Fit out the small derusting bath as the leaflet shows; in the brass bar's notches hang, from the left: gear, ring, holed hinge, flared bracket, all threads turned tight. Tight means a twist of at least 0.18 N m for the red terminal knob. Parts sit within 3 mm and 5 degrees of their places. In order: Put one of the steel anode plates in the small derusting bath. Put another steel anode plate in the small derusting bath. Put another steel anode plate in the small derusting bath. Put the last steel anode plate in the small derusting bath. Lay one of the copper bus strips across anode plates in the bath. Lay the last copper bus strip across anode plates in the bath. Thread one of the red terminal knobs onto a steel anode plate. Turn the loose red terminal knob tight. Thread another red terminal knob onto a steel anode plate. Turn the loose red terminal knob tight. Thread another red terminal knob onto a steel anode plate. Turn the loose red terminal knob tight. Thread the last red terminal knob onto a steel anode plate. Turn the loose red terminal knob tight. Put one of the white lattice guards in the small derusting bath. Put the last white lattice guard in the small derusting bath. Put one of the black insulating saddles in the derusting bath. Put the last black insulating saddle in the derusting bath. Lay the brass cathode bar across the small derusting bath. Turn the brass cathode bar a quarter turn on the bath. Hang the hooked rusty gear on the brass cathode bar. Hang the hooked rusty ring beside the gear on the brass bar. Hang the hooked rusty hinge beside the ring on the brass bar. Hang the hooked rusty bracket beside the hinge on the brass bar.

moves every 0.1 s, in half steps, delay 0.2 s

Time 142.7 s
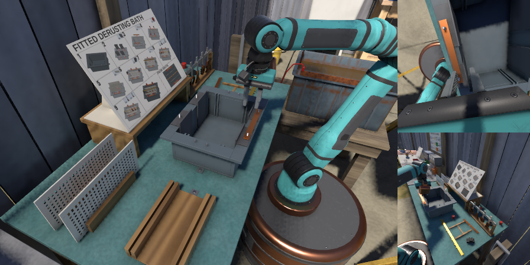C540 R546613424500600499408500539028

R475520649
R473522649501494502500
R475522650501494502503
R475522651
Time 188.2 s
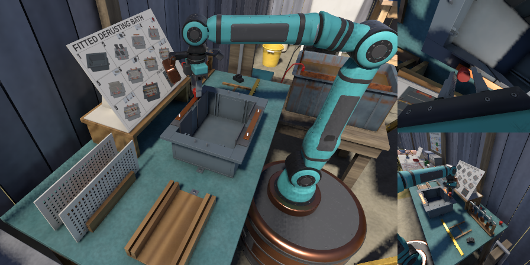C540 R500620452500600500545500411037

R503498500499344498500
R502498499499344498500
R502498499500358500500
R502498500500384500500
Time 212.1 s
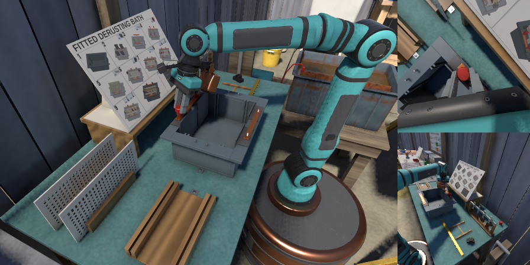C540 R486618421479597485441500581026

hold
R503502503500510500500
R503502503500520500500
R503502502500528500500
R503502502500530500500
R503502502500524500500
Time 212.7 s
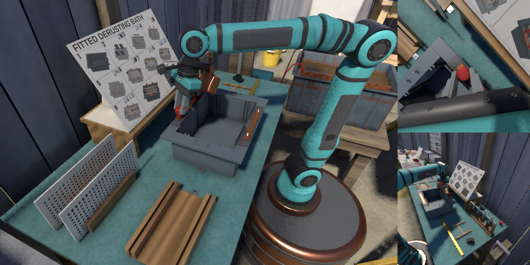C540 R486619421479597486444500583026

hold
hold
hold
hold
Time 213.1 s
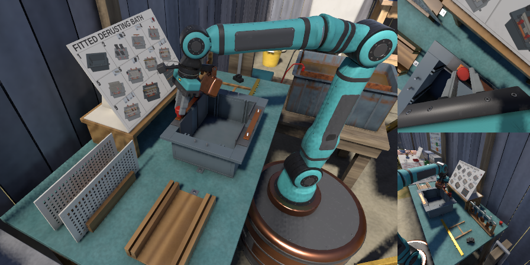C540 R486619421477597489456500590026

hold
R504502502502500501510
hold
hold
hold
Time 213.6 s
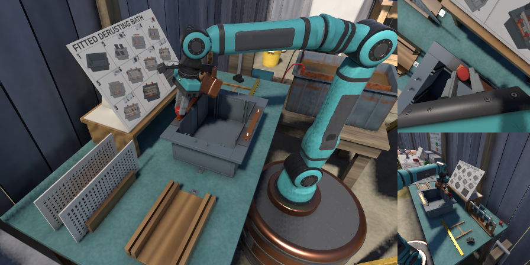C540 R486619421477597489456500590027

R503496499502482496500
R504498497505450491500
R504500498511414485500
R504502498518382483500
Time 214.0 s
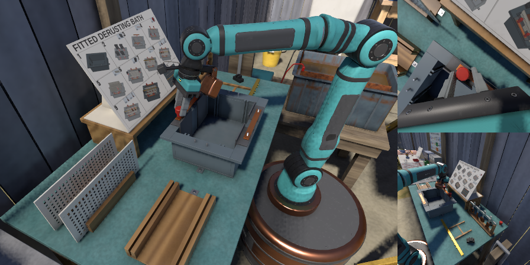C540 R487619421477597489455499589036

R503502500524362483500
R503500500529352484500
R501500502527348490500
R501498502524348495500
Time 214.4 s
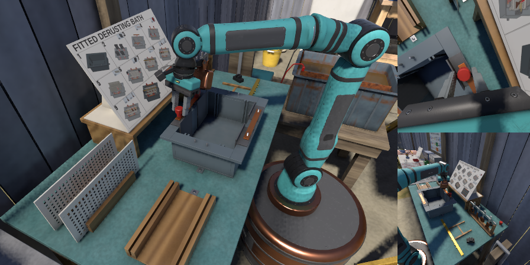C540 R487620420490599489417498556036

R500498502516346499500
R502498502508346502500
R504498501504344501500
R504498502500344500500
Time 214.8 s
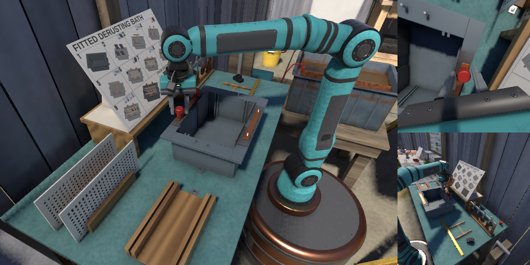C540 R486620421500600499402500480036

R504498501500344500500
R503498500500344500500
R503498501500344500500
R503496501500344500500
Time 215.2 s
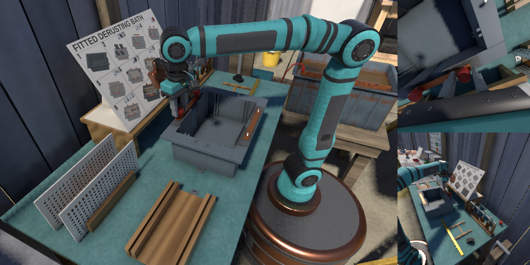C540 R486620421500600500448500415036

R502496502500344500500
R502496502498344500500
R502498501498344499500
R502498501498344499500
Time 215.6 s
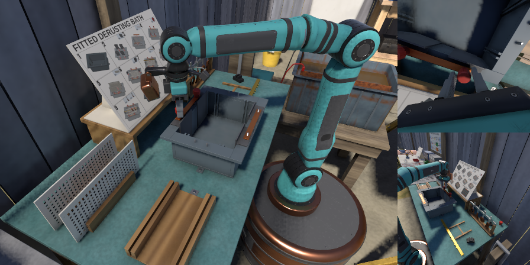C540 R486620421500600501526501403036

R503498500500344500500
R503498500500344500500
R504496500500344500500
R502496501500344500500
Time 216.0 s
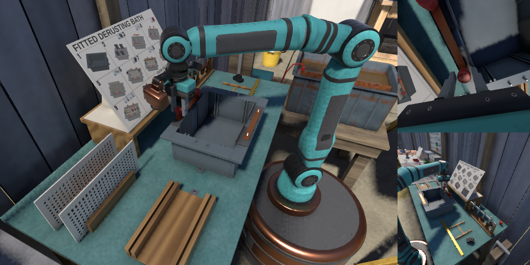C540 R486620421500600500588500453036

R502496502500350500500
R502498500500360500500
R504498501500390500500
R504498500500430500500
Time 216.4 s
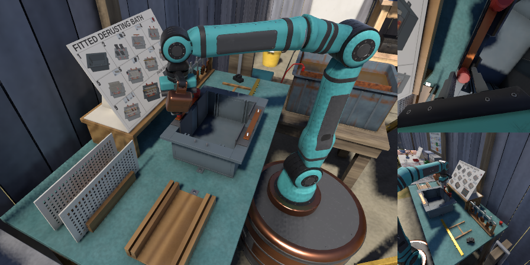C540 R486620421500600500595500532036

hold
hold
R503498500500496500500
hold
